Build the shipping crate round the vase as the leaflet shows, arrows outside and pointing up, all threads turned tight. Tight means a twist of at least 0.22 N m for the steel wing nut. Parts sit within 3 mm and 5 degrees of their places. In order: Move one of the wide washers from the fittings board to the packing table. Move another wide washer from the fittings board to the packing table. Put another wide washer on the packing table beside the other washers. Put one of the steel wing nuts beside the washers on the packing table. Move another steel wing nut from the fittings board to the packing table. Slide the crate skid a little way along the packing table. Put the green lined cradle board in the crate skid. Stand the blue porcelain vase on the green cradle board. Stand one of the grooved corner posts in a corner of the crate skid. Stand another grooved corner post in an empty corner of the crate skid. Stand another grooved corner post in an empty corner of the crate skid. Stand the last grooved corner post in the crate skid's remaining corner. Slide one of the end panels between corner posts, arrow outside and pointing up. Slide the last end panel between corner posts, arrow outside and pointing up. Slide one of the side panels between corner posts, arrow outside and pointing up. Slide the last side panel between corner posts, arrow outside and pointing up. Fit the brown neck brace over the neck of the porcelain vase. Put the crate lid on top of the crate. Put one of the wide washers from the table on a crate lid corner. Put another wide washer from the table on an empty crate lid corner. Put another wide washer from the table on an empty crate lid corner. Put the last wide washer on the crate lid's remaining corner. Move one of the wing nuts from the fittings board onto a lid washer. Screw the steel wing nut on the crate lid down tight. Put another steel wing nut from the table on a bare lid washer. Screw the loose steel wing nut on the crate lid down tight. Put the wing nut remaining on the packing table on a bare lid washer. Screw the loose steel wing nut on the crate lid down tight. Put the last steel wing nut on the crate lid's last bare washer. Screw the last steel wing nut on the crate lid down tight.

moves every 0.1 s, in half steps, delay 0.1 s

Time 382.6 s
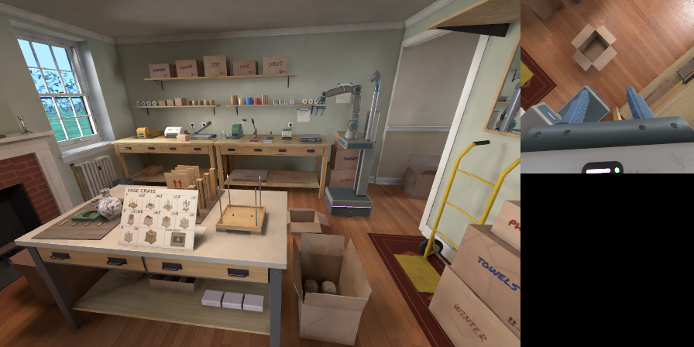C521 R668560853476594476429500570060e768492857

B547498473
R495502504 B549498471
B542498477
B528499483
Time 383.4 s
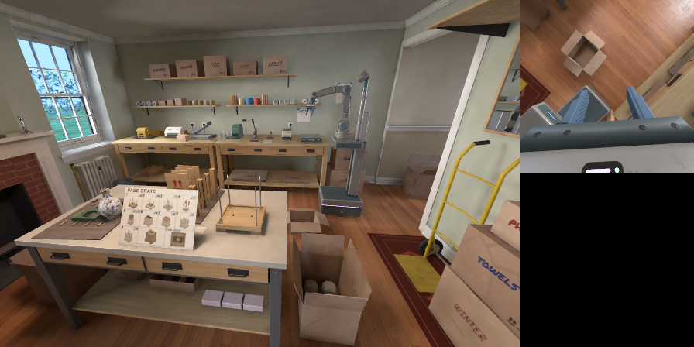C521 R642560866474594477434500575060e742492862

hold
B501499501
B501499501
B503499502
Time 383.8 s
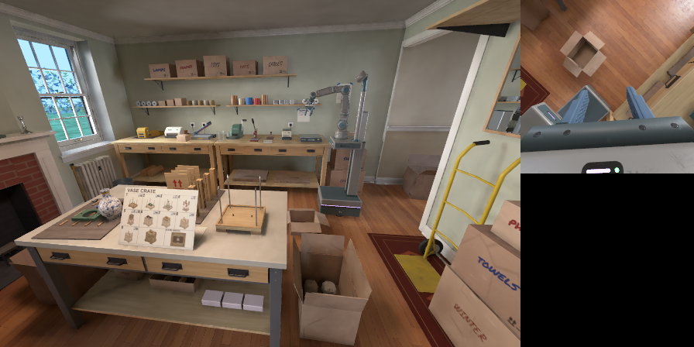C521 R639560866474594477434500575060e740492862

B504499501
B505499501
B505499501
B506499501
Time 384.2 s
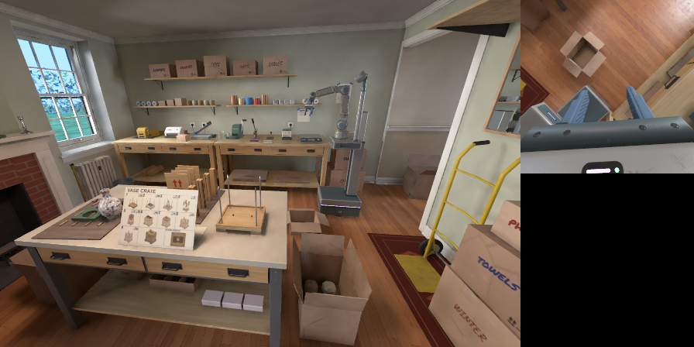C521 R638560866474594477434500575060e738492862

B507499501
B508499501
B509499501
B510499502
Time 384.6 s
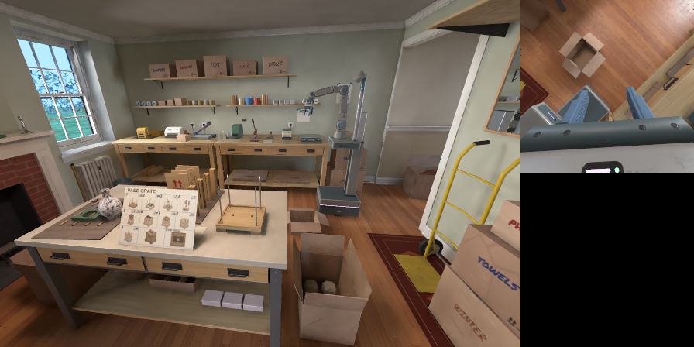C521 R635561866474594477434500575060e736492863

B510499502
B510499502
B510499502
B511499502
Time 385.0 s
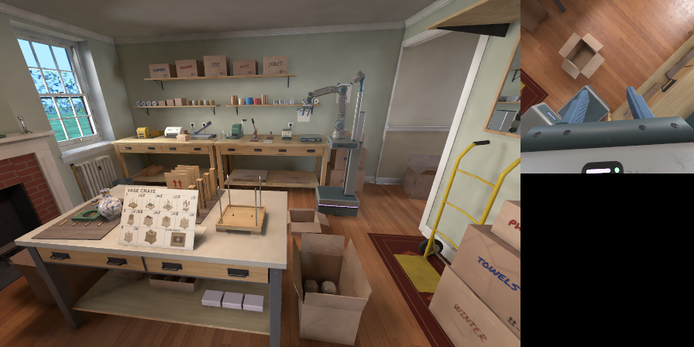C521 R631561867474594477434500575060e732492864

B511499502
B511499502
B511499502
B511499502
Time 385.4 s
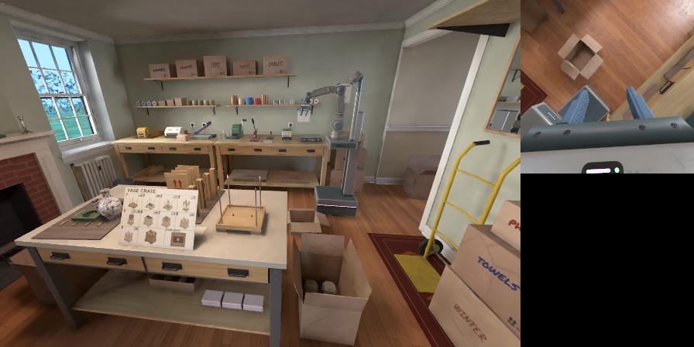C521 R626561867474594477434500575060e728492864

B511499502
B511499502
B511499502
B510499502
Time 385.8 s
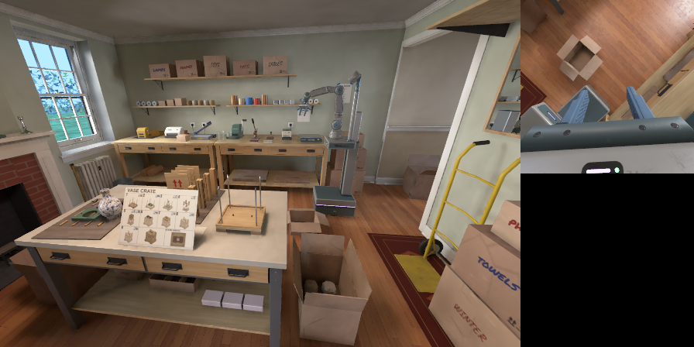C521 R622561868474594477433500575060e723492865

B509499502
B509499502
B509499502
B508499502
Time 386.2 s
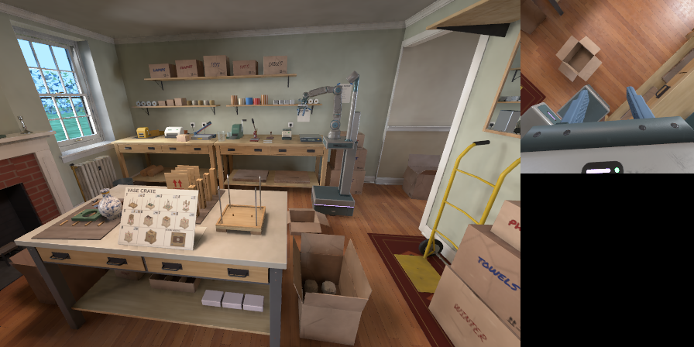C521 R618561868474594477433500575060e719492866

B507499502
B506499502
B505499501
B504499501
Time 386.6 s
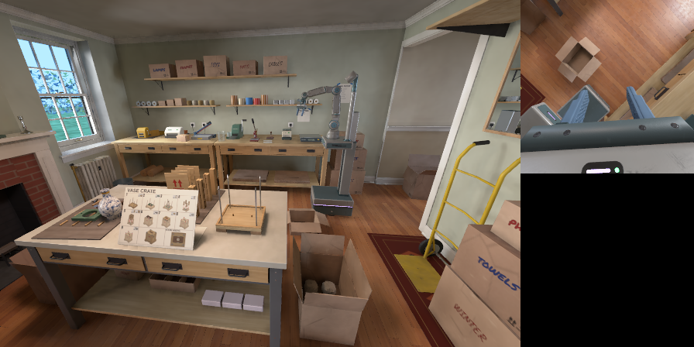C521 R615561869474594477433500574060e716492866

B504499500
hold
B502499499
hold
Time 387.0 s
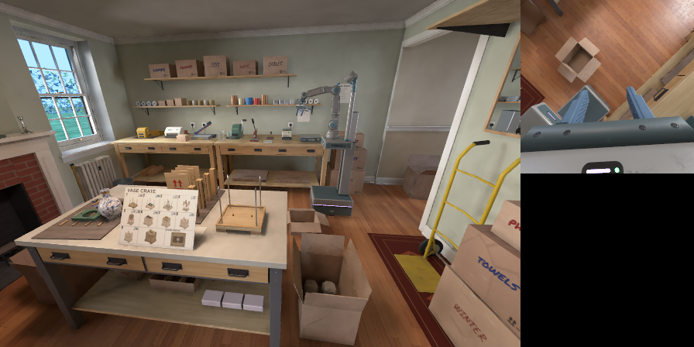C521 R613561868474594477433500574060e714492866

hold
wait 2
B500500500
hold
hold
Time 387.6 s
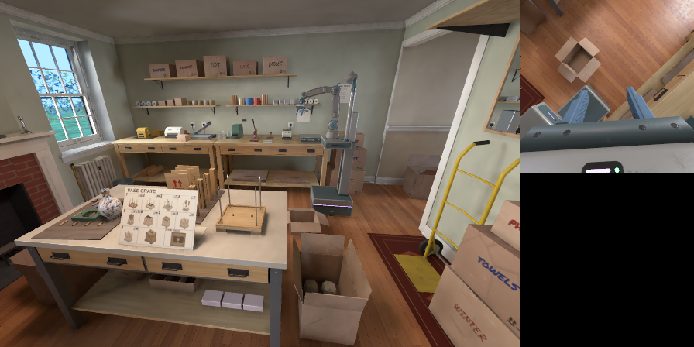C521 R613561868474594477433500574060e714492866

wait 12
R507500508504496495500
R517500518509492492500
R530502536517486485500
R544502551524480478500
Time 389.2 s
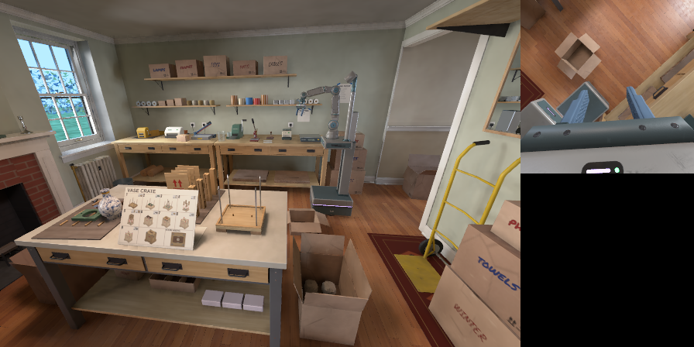C521 R614561870478595479431500572060e714492867

R554502564532474471500
R558500569537472471500
R555500567538474474500
R549498560534476478500
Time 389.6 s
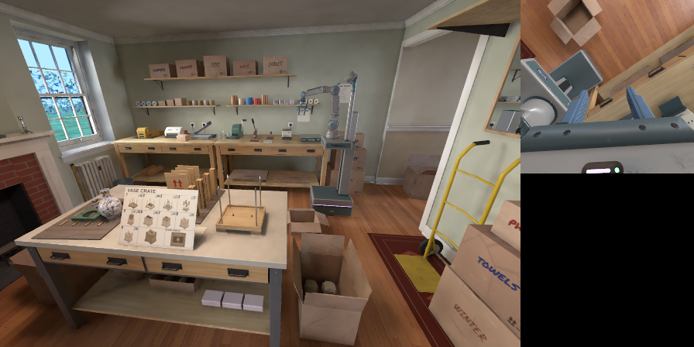C521 R626561884500600501418499557060e713492867

R536498545525482484500
R522498527516488489500
R510500513509494494500
hold
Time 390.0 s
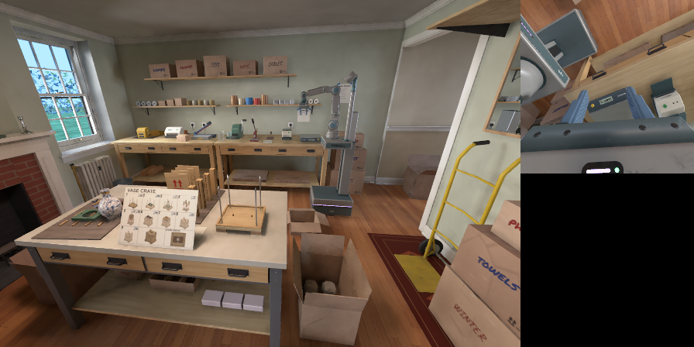C521 R633561892509598516412500547060e714492866

hold
hold
B500500495
B500500483
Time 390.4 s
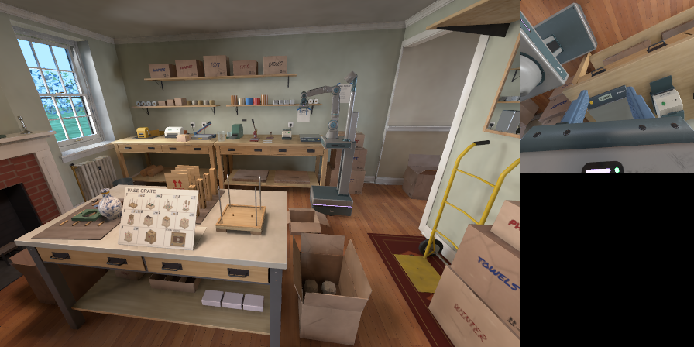C521 R633561892509598518411500546060e714492866

B500500468
R500500503 B500500462
B500500472
R500500500
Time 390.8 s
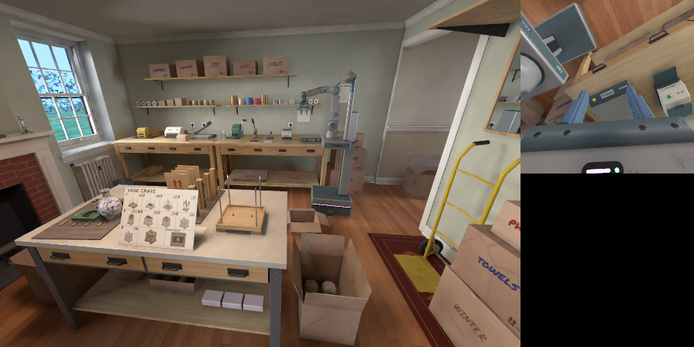C521 R636561901511598517416500554060e715492868

B503500501
B506500504
B508500504
B507500504
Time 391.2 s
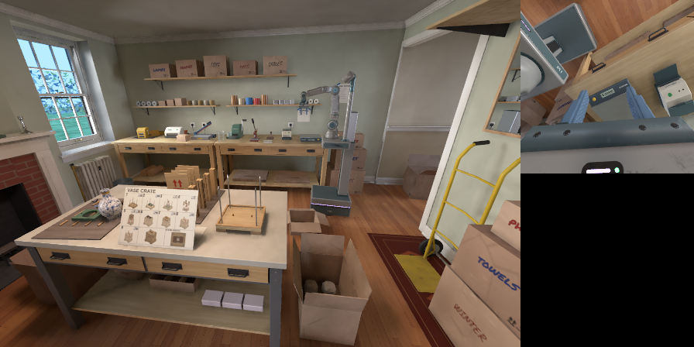C521 R635561902511598517416500555060e714492868

B506500503
hold
hold
hold
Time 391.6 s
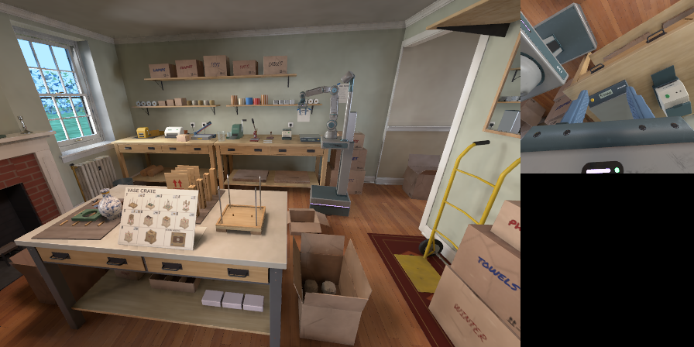C521 R632561902511598517416500554060e711492869

hold
hold
B500500500
hold
hold
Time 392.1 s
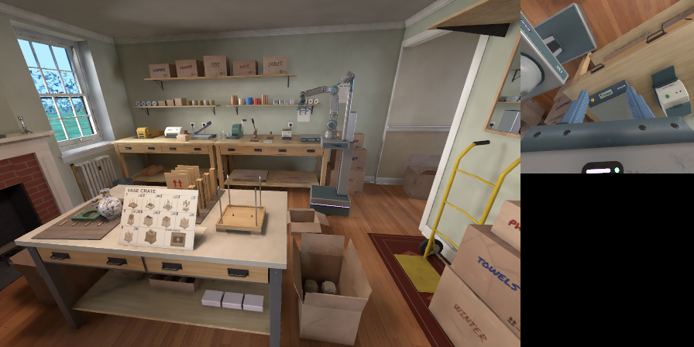C521 R633561902511598517416500554060e711492869

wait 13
B500500502
B500500506
B500500510
B500500510
hold
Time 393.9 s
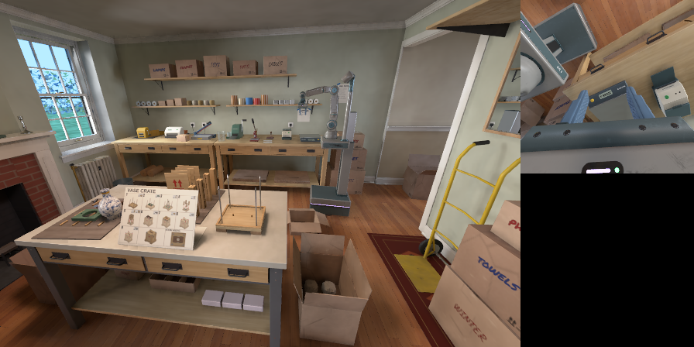C521 R632561901511598517415500553060e711492869

hold
hold
B500500500
hold
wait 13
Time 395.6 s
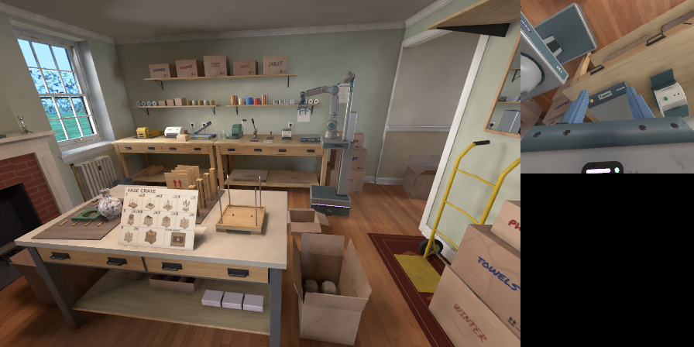C521 R632561900510598517415500552060e711492868

B498500500
B489500500
B476500499
B461500497
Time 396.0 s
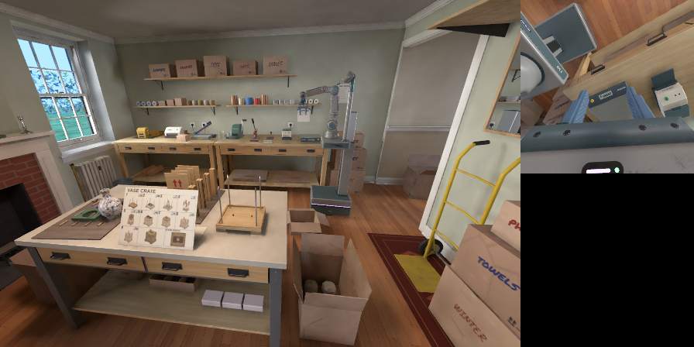C521 R634561899511598517414500552060e713492868

B450500496
B442500496
B438501496
B438501495
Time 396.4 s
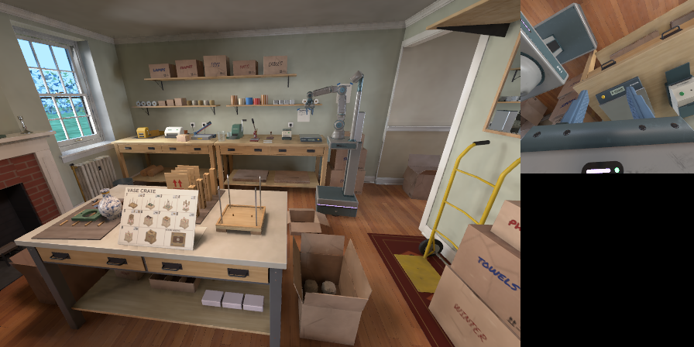C521 R655561894511598517415500552060e732492864

B442501497
B450500499
B461500500
B475500500
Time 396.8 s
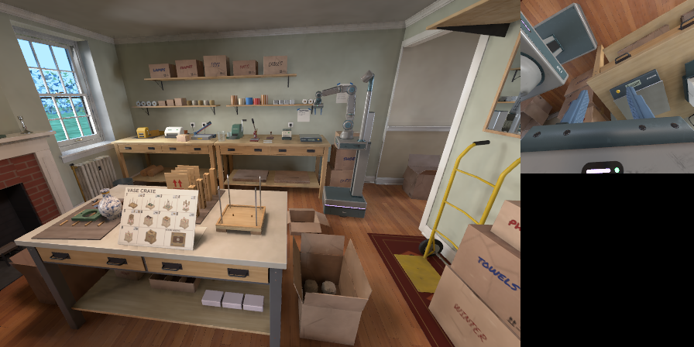C521 R681561889510598517415500553060e759492857

B489500500
B489500509
B477500524
B461499539
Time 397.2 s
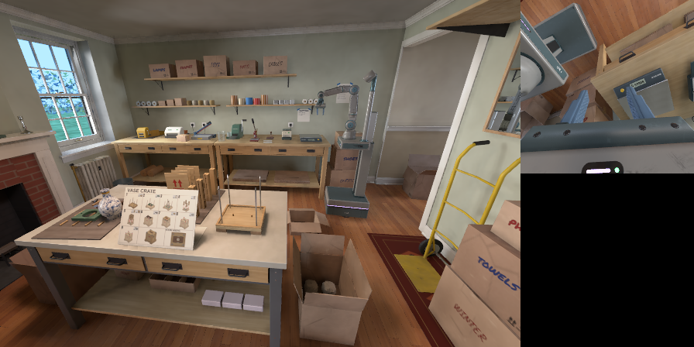C521 R685561886511598517414501551060e766492855

R511494496 B452498546
B452498545
R497502500 B462499535
B478500520
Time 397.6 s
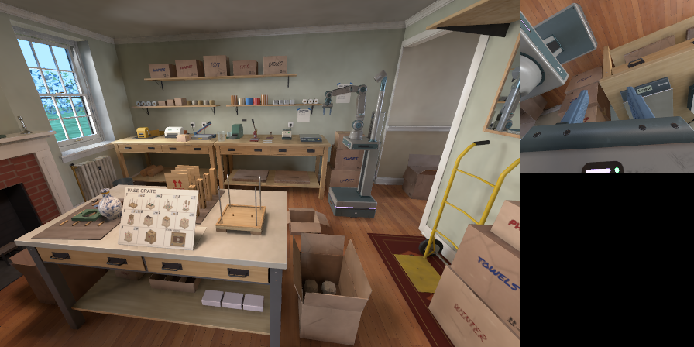C521 R700561871508598518409500541060e780492851

R496502502
hold
hold
hold
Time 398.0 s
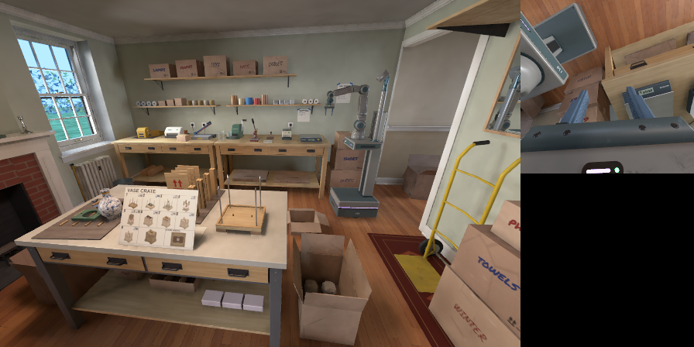C521 R702561869508598519408500539060e786492850

hold
R499500502
hold
hold
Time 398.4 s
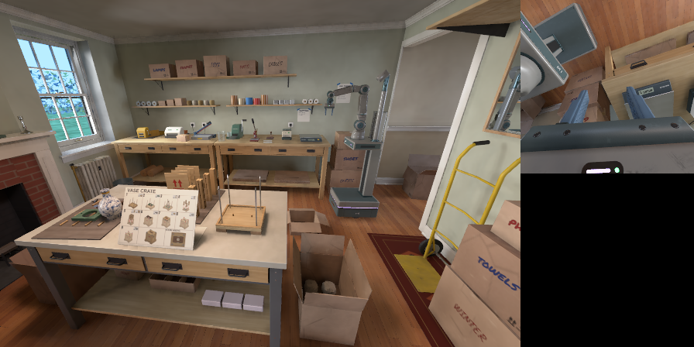C521 R703561869508598518408500539060e786492850

hold
B503500500
B512500501
B525500502
B538500503
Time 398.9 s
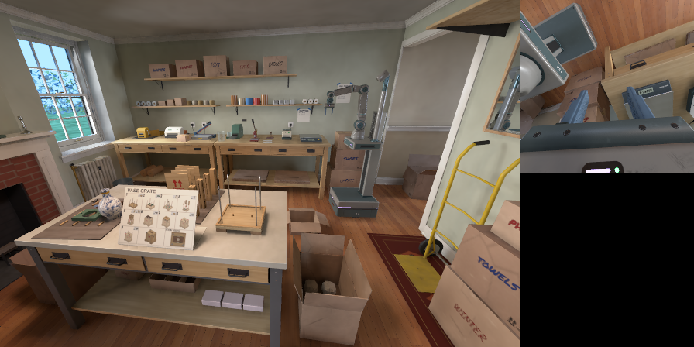C521 R700560869507598519408500539060e781492850

B549500503
B558500504
B563500504
B565500505
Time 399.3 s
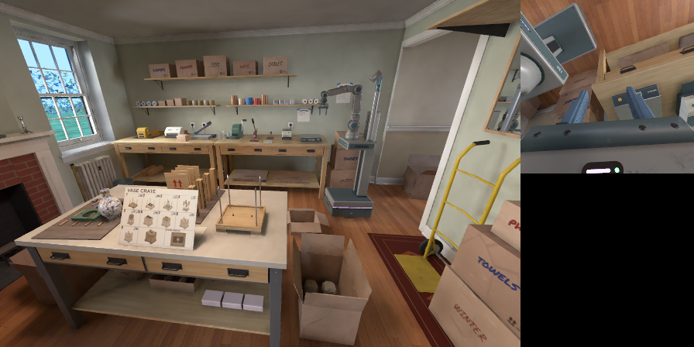C521 R678561869507598519407500538060e758492851

B564500506
B560500506
B553500505
B543500504
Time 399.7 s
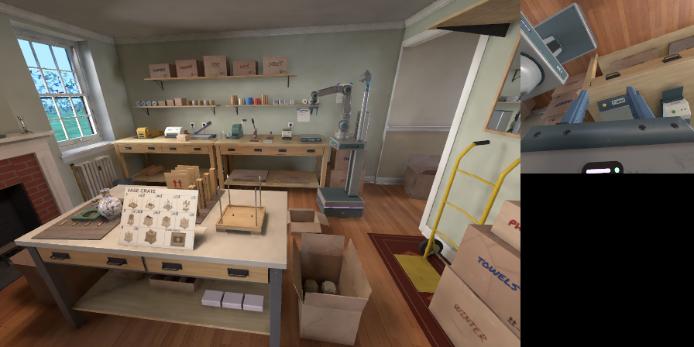C521 R651561870507598519407500536060e732492853

B532500503
B519500501
B507500498
B500500486
